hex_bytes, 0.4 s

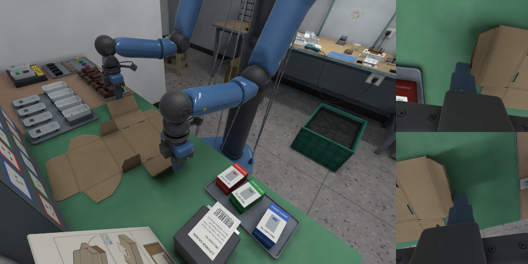R -332 466 719, 0 100 0, -62 0 78, 0. L -37 465 348, 0 100 0, -62 0 78, 0. Base. Camera 542, 4 67 74, 100 -6 0

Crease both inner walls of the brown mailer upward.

63B7F87878089037FDFFF6388067888029137FEFFF800800800
